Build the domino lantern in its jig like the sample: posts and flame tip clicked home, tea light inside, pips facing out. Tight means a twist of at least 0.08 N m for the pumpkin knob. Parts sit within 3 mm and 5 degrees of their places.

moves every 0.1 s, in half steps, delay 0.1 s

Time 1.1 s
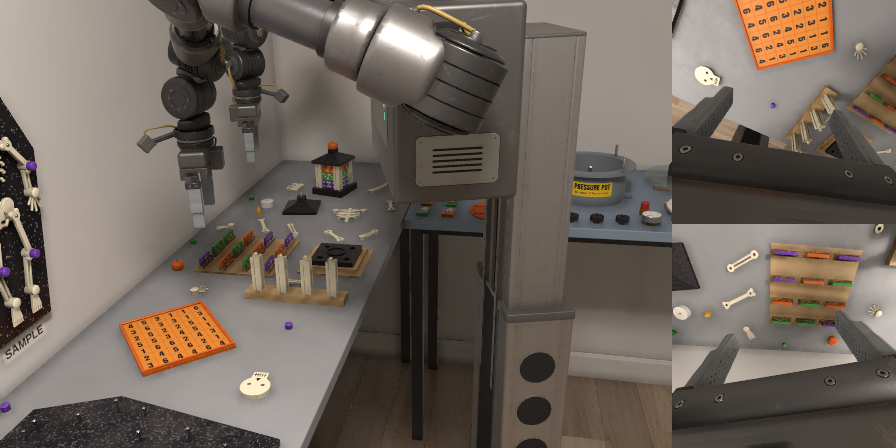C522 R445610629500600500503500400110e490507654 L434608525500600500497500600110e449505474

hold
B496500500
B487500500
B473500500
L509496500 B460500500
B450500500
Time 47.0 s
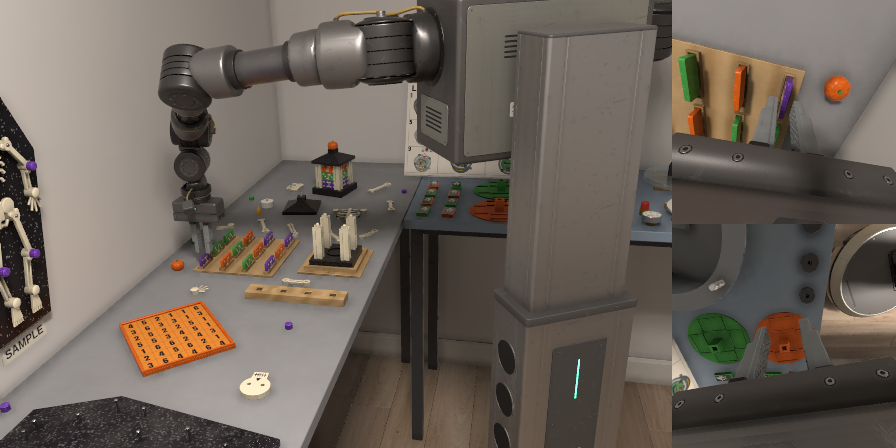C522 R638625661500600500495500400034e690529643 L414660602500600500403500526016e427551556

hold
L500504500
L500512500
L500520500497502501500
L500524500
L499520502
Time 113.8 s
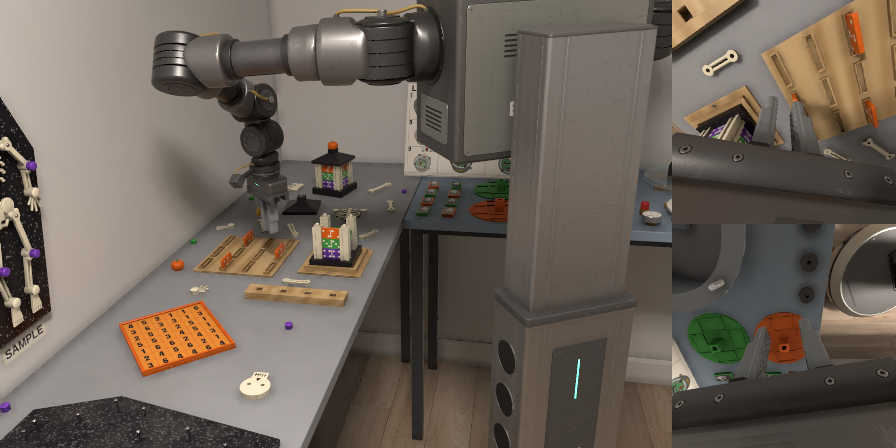C522 R638625661500600500495500400034e690529643 L452647595501600500436500577016e426544553

L372562516502410501500
L404546511502432501500
L437532507501456503500
L473516505501478503500
hold
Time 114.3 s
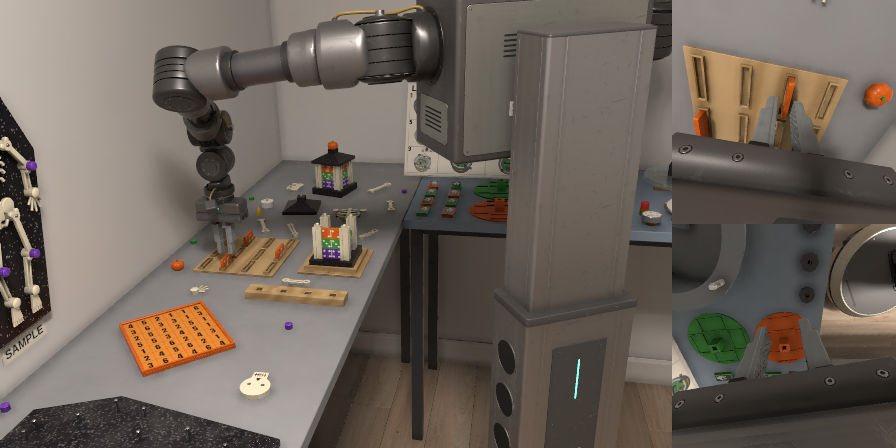C522 R638625661500600500495500400034e690529643 L427659598500600500404500527016e426551551

L502500501
hold
hold
L499508502501502498500e501500512
L501518503
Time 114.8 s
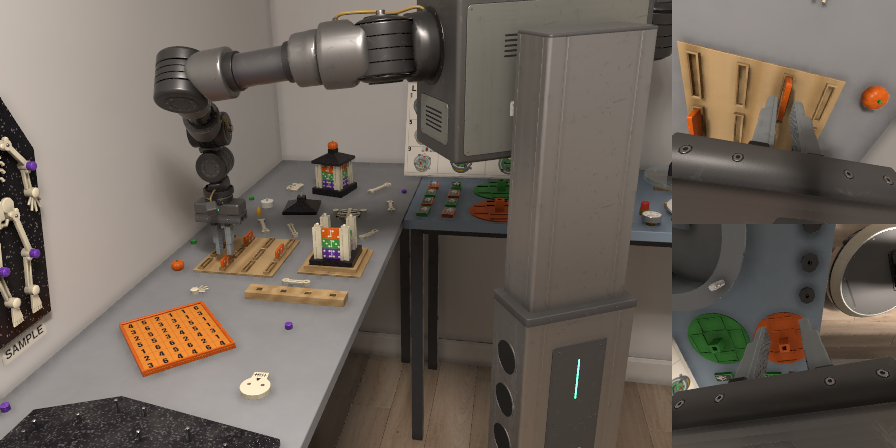C522 R638625661500600500495500400034e690529643 L427660598499600500403499526016e426551551

L501522503500502500500
L502522501
L500518500
L501512498500500500484
hold
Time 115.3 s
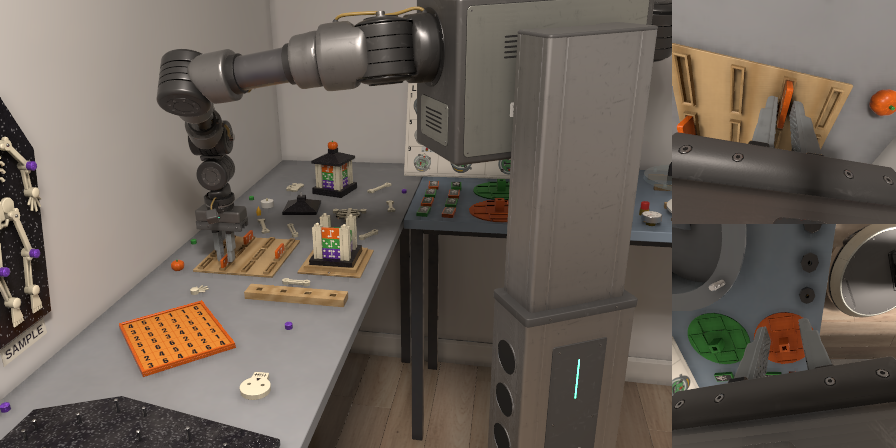C522 R638625661500600500495500400034e690529643 L427665599500600500404500527016e427553553

L500502500
L500500500
L500498500
L500484500
L500462500
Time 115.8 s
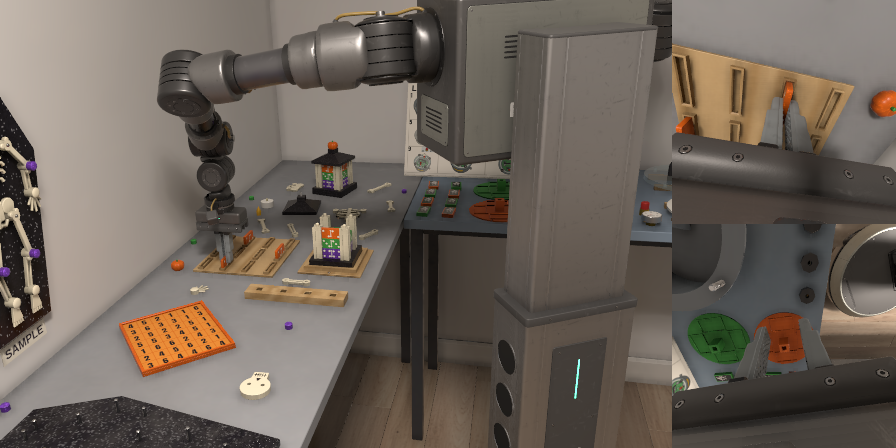C522 R638625661500600500495500400034e690529643 L427665599500600500404500527005e427553553

L504424500500498500500
L513396500498492499500
L538386505498476499500
L567398508498456499500
Re500502500 L601432511500432500500e502476514
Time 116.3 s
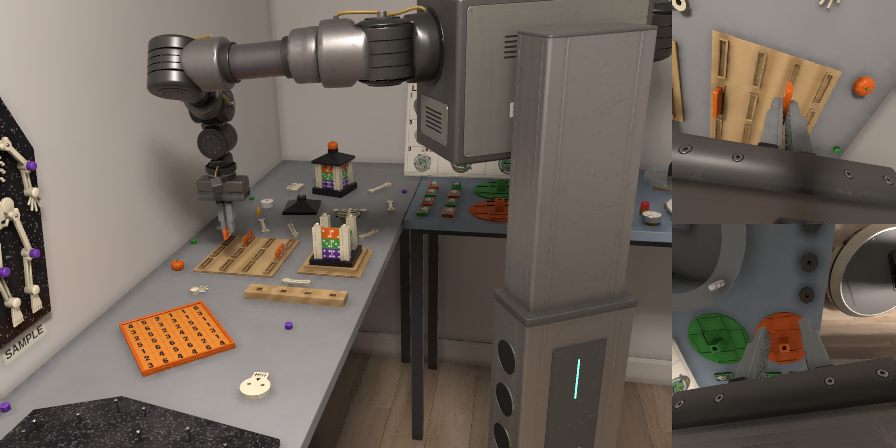C522 R638625661500600500495500400034e690529643 L432644599500600500401500516005e425545547

L628462515500414500500e510490545
L642486518498404499500e517498570
L644496519499404497500
L645498517499402497500
L643498516500404500500
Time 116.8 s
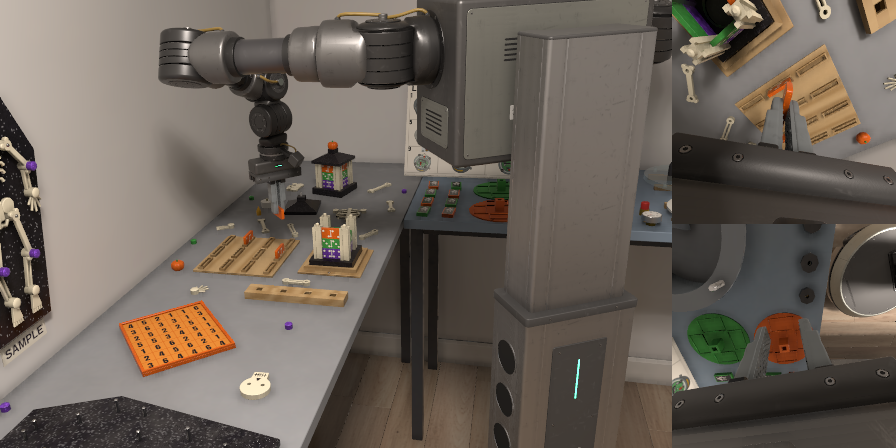C522 R638625661500600500495500400034e690530643 L463637603500600500416500446005e427542558

L633500515500408500500e556500614
L622500515500418500500e562492610
L590500510501438498500e554492582
L559502506499458497500e536506549
L525500503501478498500e517506519
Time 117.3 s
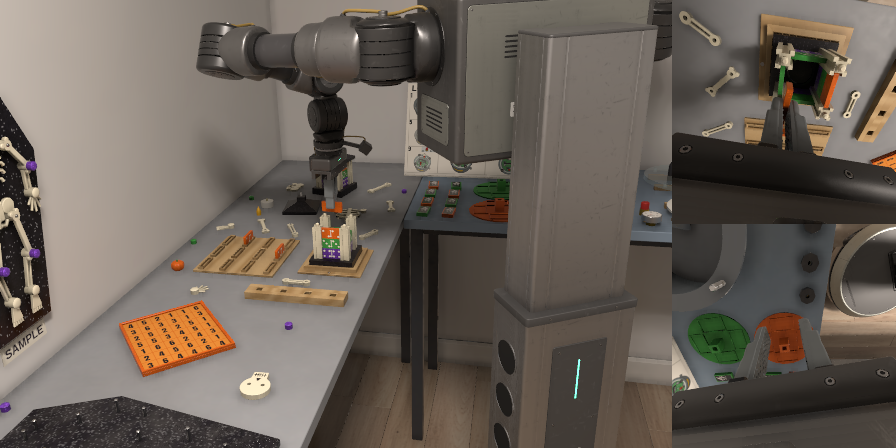C522 R638625662499600500495500400034e690529643 L492637606499600501467500406005e441543584

L507500499
hold
hold
hold
hold
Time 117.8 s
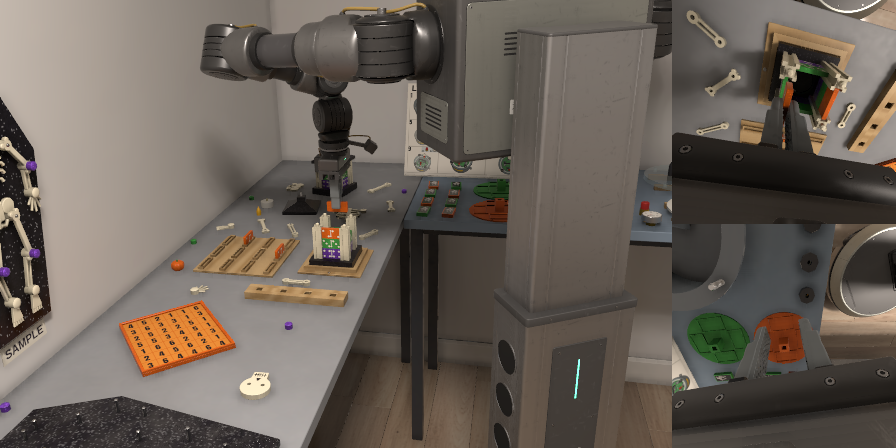C522 R638625661500600500495500400034e689529644 L494637606500600501473501404005e442544586

L500506500497500501500
L499516502
L499528502
L502534501
L500536500
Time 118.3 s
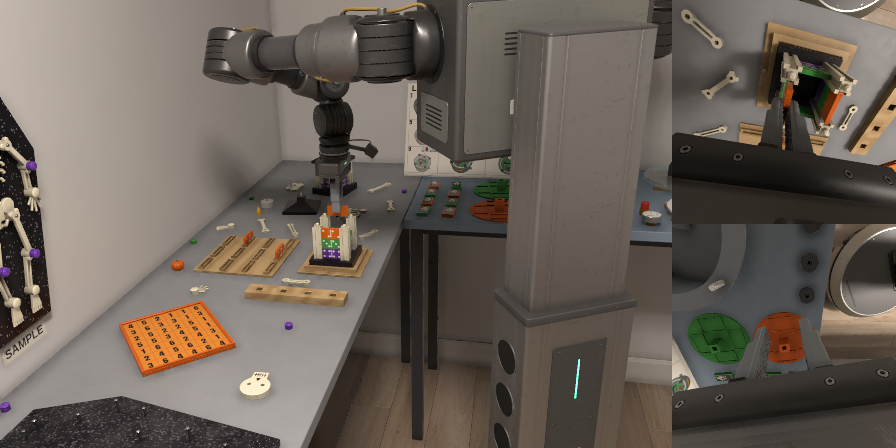C522 R638625661500600500495500400034e690529643 L494641607500600499473499404005e443546587

L500536500
L500528500
L500520500
hold
hold
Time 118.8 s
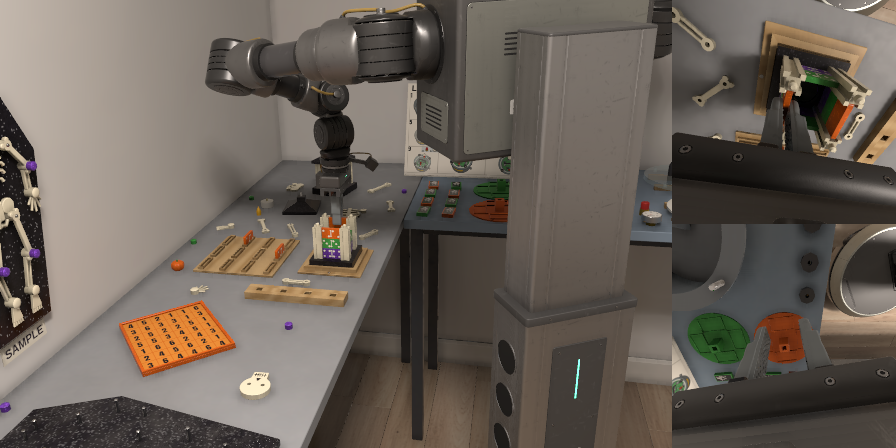C522 R638625661500600500495500400034e690529643 L494648607500600500473499404005e444551587

hold
L500502500500500500511
hold
hold
hold
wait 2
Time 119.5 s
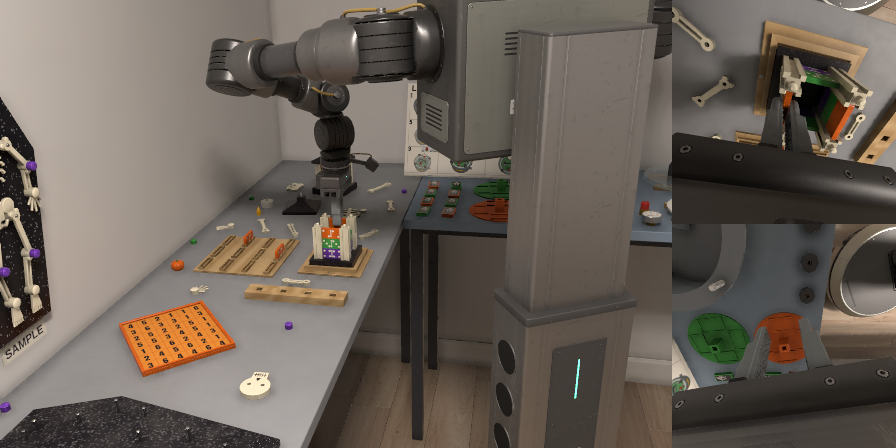C522 R638625661499600500495500400034e690529643 L494648607499600500473500404005e444552587

hold
hold
L500490500
L500474500
L500458500
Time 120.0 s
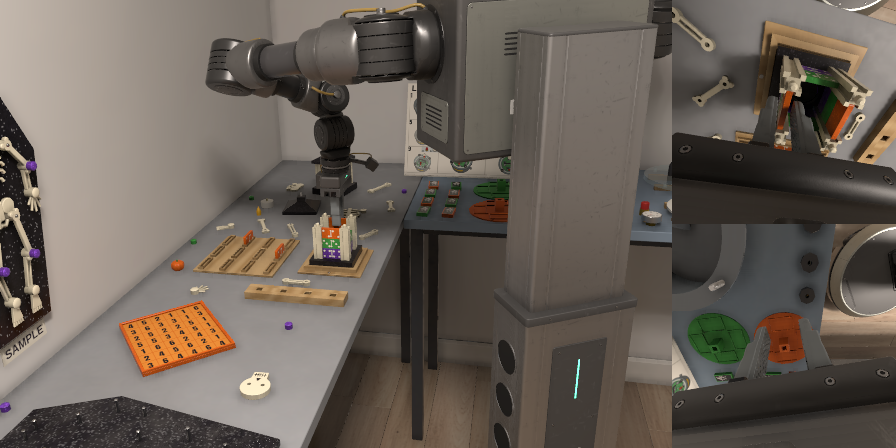C522 R638625661500600500495500400034e690529643 L494647607500600500473500404016e444551587

L500446500
L494452504500506500500
L478472509498516499500
L450494520498538499500e481480475
L415506537500564500500
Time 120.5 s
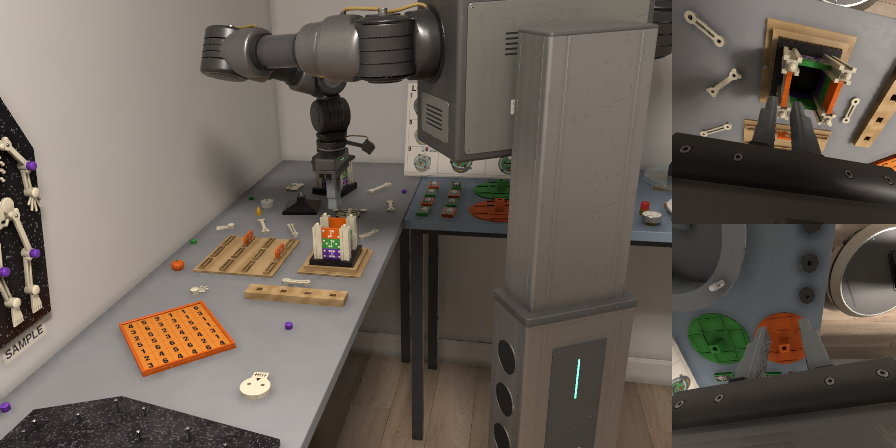C522 R638625661499600500495500400034e690529643 L491637608500600499466499406016e442544586

L393520546500582500500
L380536551501592498500
L379548553500594500500
L376558553500596500500
L376564553502598501500e508518515
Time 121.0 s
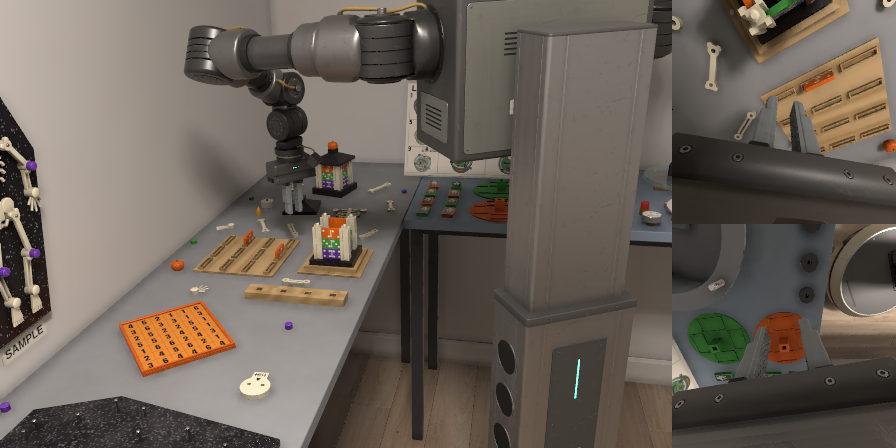C522 R638625661500600500495500400034e690529643 L465645620500600499413500451016e436544577

L376566553502598501500e518518527
L386560552502590501500
L412546540502570501500
L441532525502546501500
L473516514502524501500
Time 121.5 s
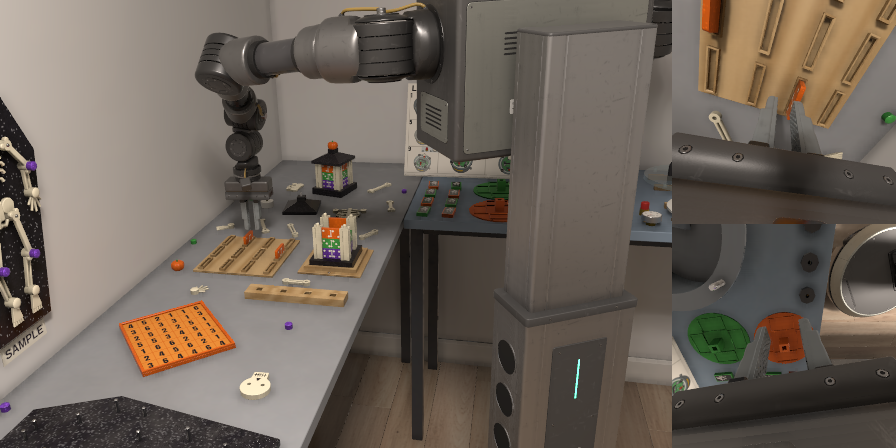C522 R638625661500600500495500400034e690529643 L438658631500600499402500519016e441549583

L491506505
hold
hold
hold
L500508500
L499518497
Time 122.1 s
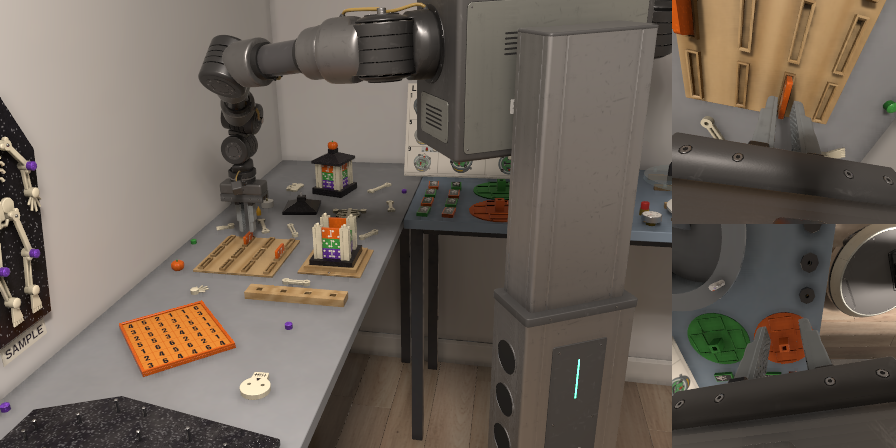C522 R638625661500600500495500400034e690529643 L436660632500600500403500526016e442551585

L499524497501500498500
L499522497
L500518500
L500512500500500500484
hold
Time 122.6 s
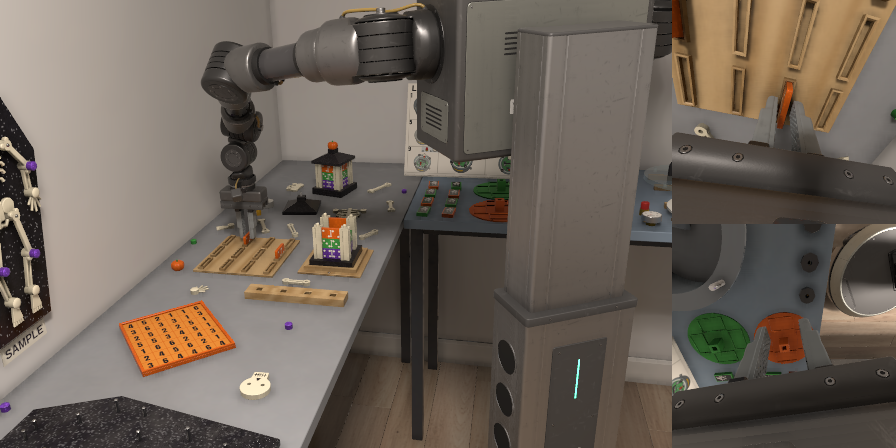C522 R638625661500600500495500400034e690529643 L436665632501600500403500526016e443554585

hold
L500500500
hold
hold
L500498500
L500488500
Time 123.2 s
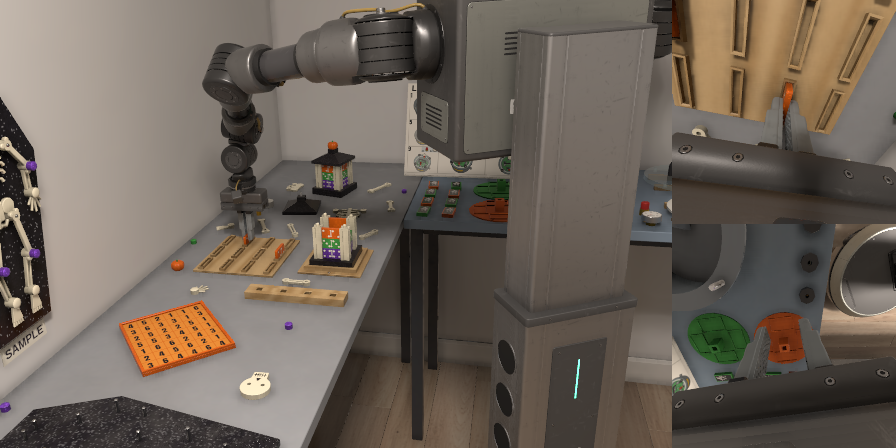C522 R638625661500600500495500400034e690529643 L436665632500600500403500526005e443555586

L500474500
L503450499500498500500
L506426496500492500500
L516408490500472500500
L527404482500450500500
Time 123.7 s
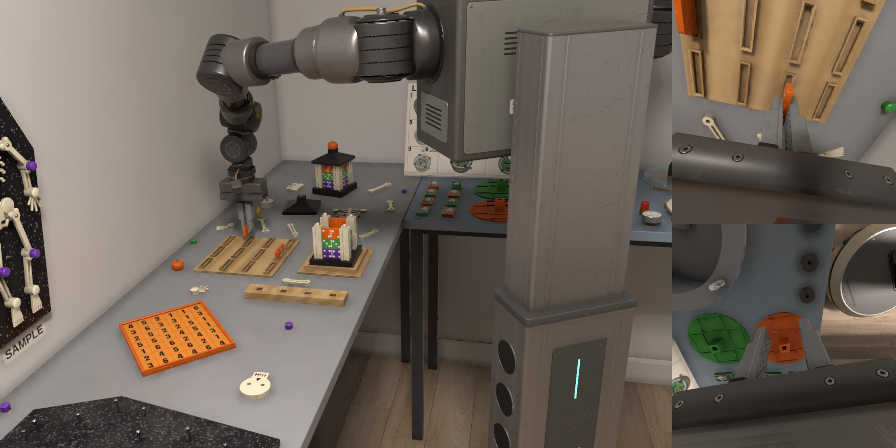C522 R638625661500600500495500400034e690529643 L436656632500600500403500524005e441548583

L539416474500426500500
L549432468498408499500
L555458464498400499500
L556478463498396499500
L558494463498394499500
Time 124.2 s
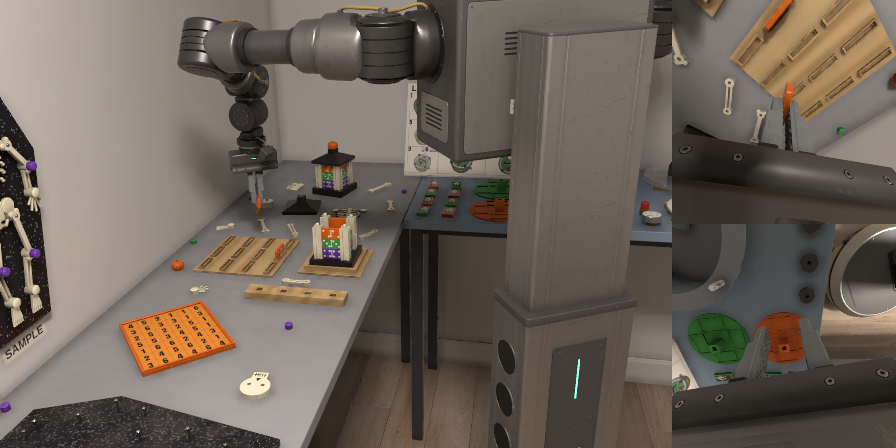C522 R638625661500600500495500400034e690529643 L445639627500600501404500471005e434540573

L557500465500394500500
L558502463500394500500e496510494
L556500463500394500500
L556500463499394497500
L557498465499394497500
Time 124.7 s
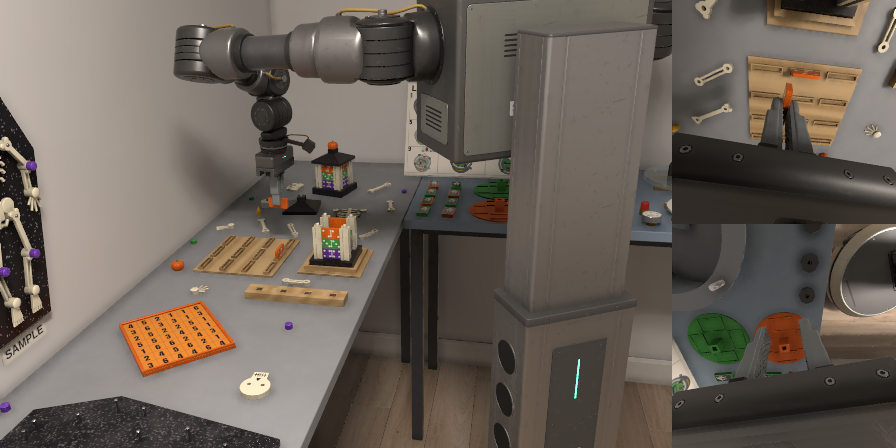C522 R638625661500600500495500400034e690530643 L460637617499600500471500404005e432542570

L558500463500394500500
L557500465500394500500e506492514
L558502463500394500500e508486520
L555500464498396499500
L552500465498402499500e510500520
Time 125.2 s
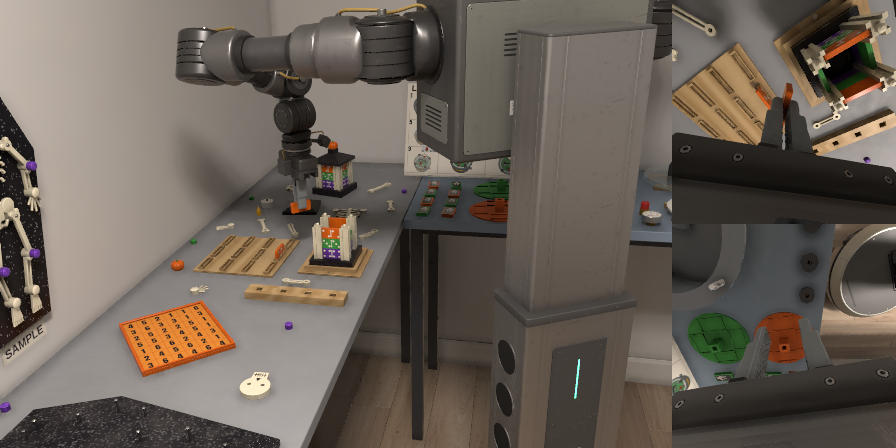C522 R638625661500600500495500400034e690529643 L474637608499600500557501418005e433543571

L548500470501410498500e515490525
L535500477501432498500
L523500485500454500500
L510500494498478499500
L504500497
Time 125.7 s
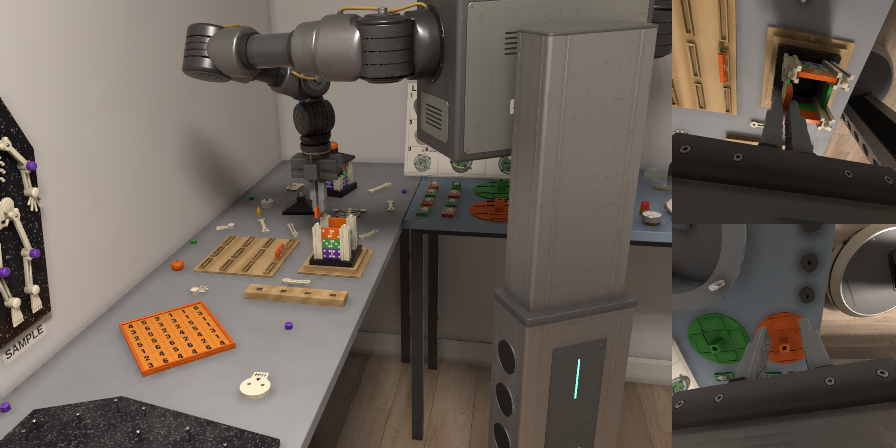C522 R638625661499600500495500400034e689529644 L484637601500600500596500471005e436542576

hold
L500500500500500500500
hold
L500504500
L499510497502500501500
L499520497
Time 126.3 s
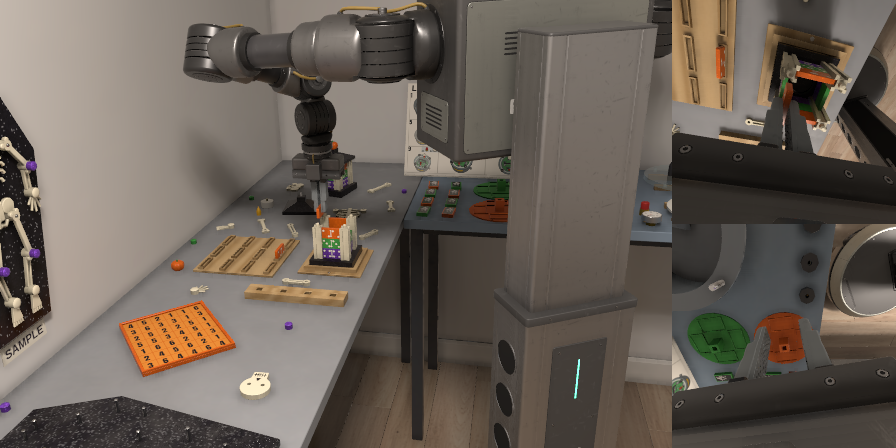C522 R638625661500600500495500400034e689529643 L484637601500600500596500474005e436543577

L499530497
L500536500
L500536500
L500534500
L500524500
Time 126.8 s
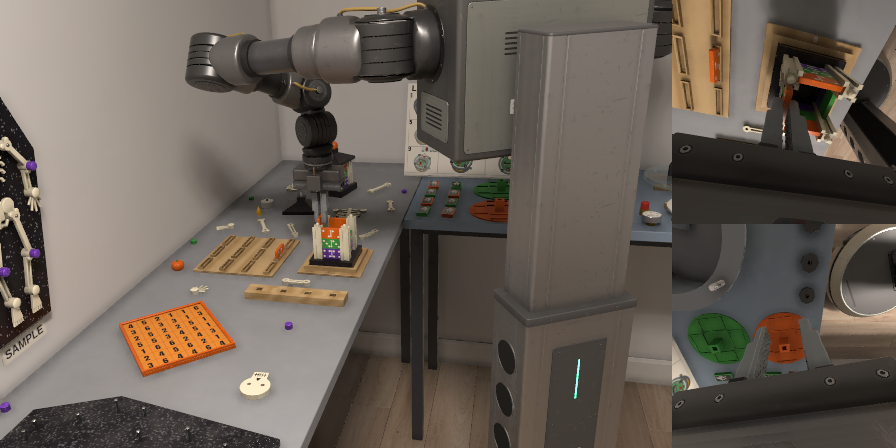C522 R638625661499600500495500400034e690529643 L484644601500600500596500474005e436548577

L500514500
hold
hold
L500500500
hold
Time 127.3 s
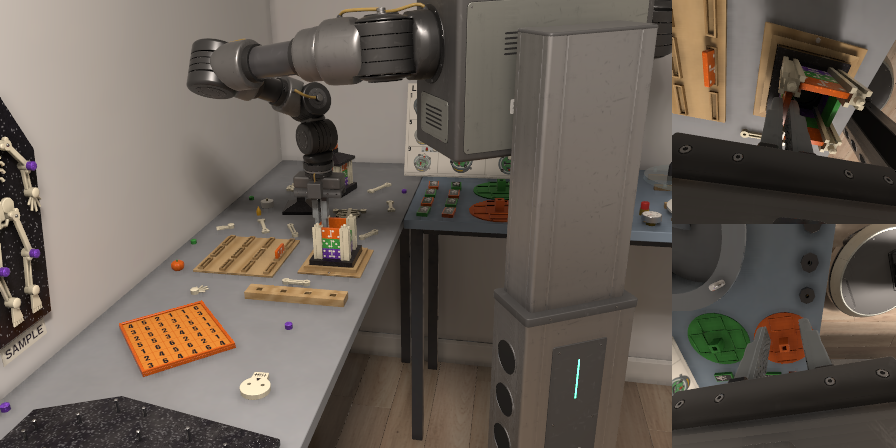C522 R638625661499600500495500400034e690529643 L484648601500600500596500474005e436550577

L500500500500500500511
hold
hold
hold
L500496500
L500476500
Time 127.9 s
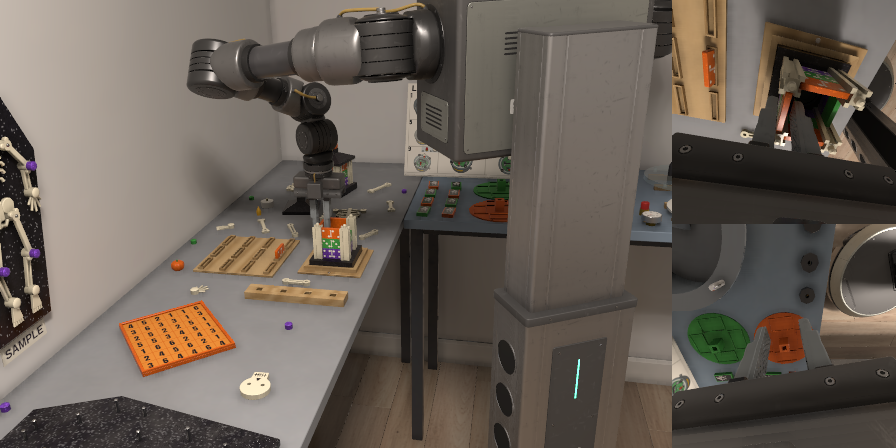C522 R638625661500600500495500400034e690529643 L484648601500600500596500474016e437550577

L500452500
L497440501
L490444502
L475464506e485470480
L455492511e483480472
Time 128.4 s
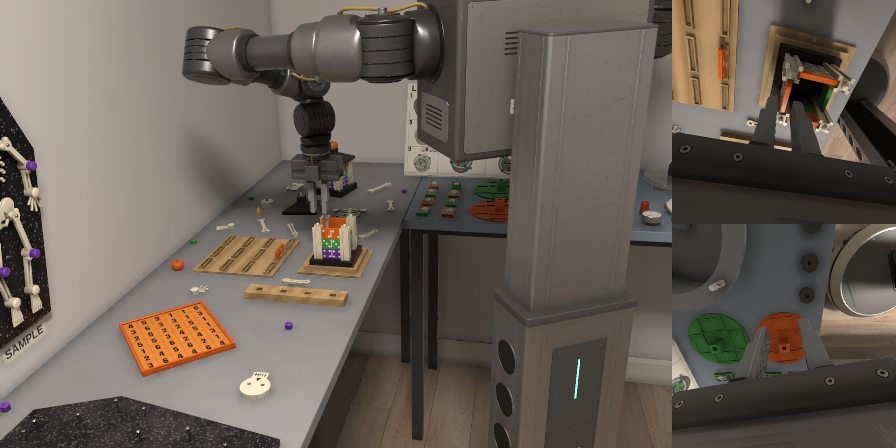C522 R638625661499600500495500400034e689529643 L483637601500600501596500474016e435544575

L431526518498500499500e479502461
L413554524
L409588523
L416606522
L435596515
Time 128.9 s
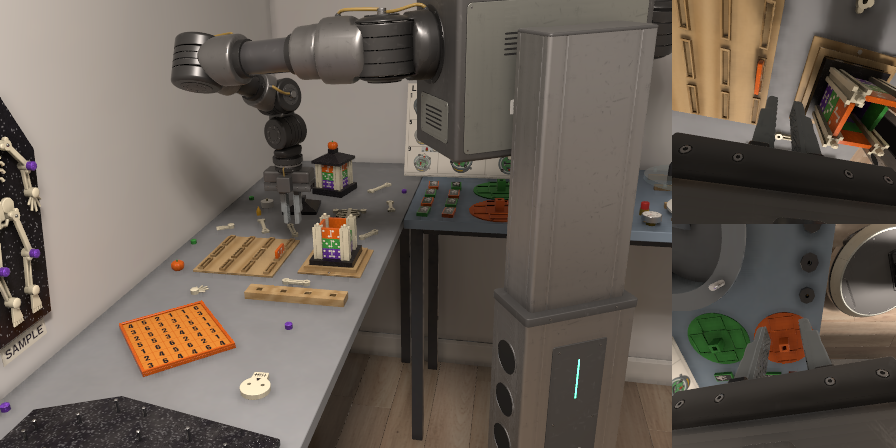C522 R638625661500600500495500400034e690529643 L465648606500600499596499474016e431546567

L459564511
L481532506
L495512502
hold
hold
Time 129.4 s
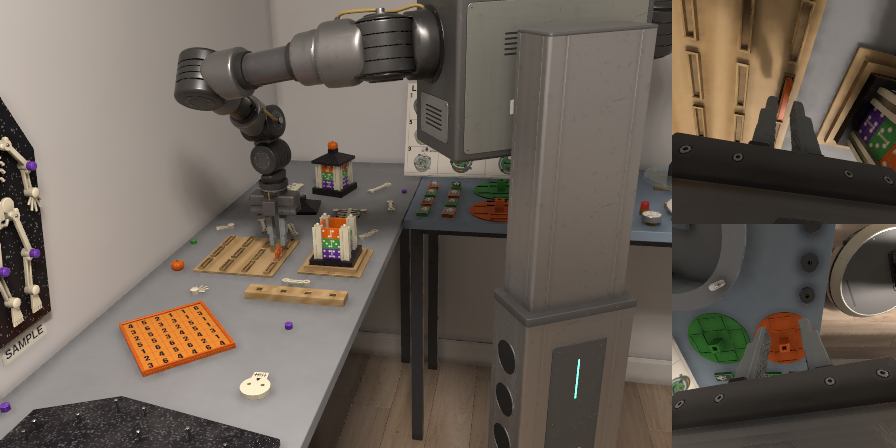C522 R638625661499600500495500400034e690529643 L458660608500600500596500474016e432554567

hold
L500508500
L503516499
L503522499
L501522498e505504509
L500516500500498500500e504504506
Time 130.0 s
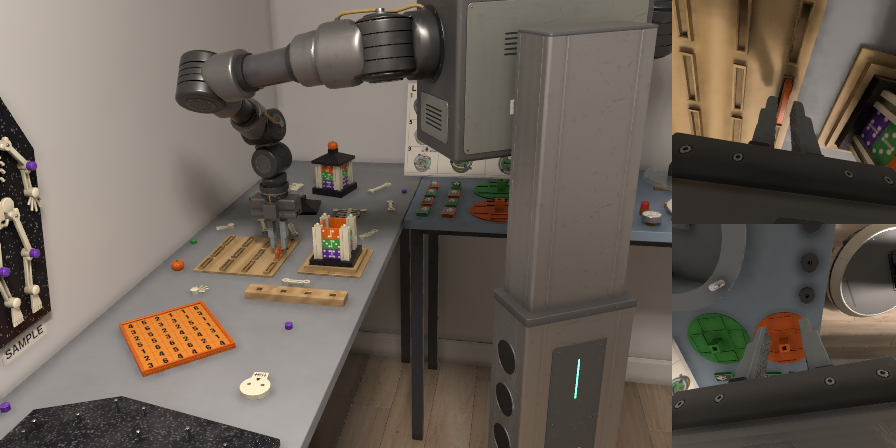C522 R638625661500600500495500400034e690529643 L458663608500600500596500474016e432555567

L500510500500498500484e503504504
hold
L500502500
hold
hold
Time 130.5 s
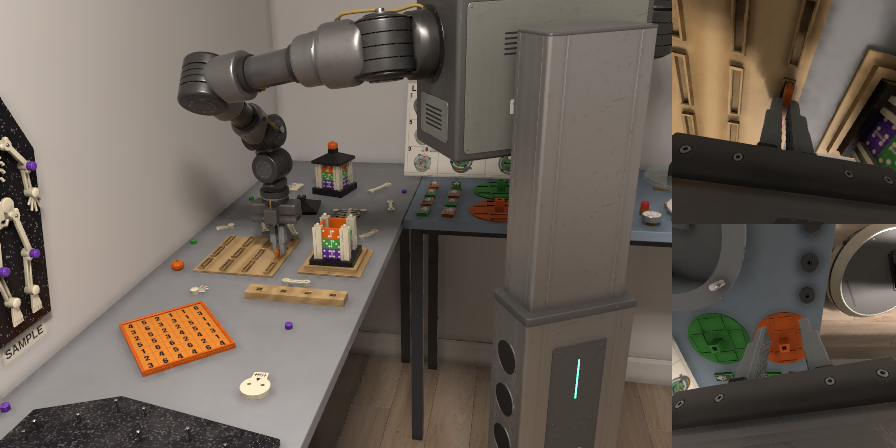C522 R638625661500600500495500400034e690529643 L458665608500600500597500474007e433556568

hold
L500498500
L500486500
L500466500
L505434498
L513406495
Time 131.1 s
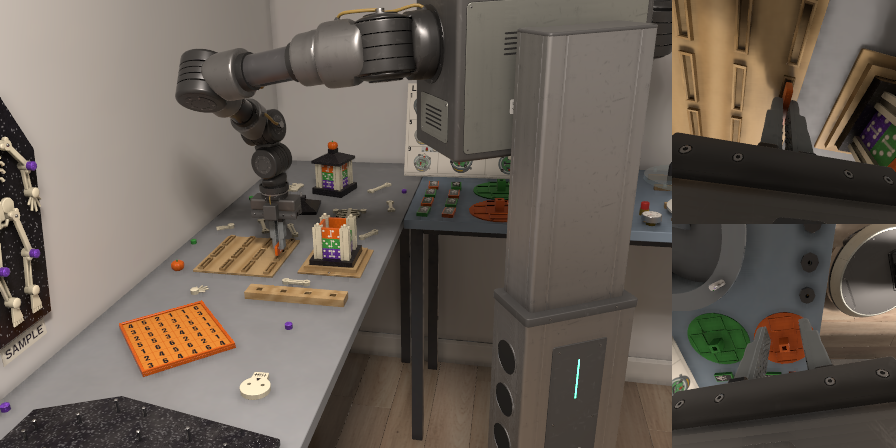C522 R638625661500600500495500400034e690529643 L458662608500600500597500474005e432554567

L541388489
L574388480e499442511
L612412470e514456540
L636444463e536478573
L643480462e552504594
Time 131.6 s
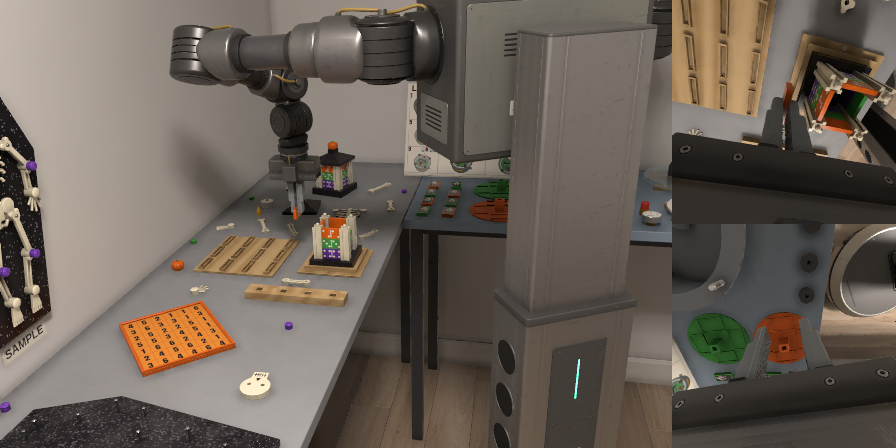C522 R638625661500600500495500400034e690529643 L474637603500600501597500475005e431542568

L633502464e567508606
L600510473e561500590
L565508480e549494564
L531504491
hold
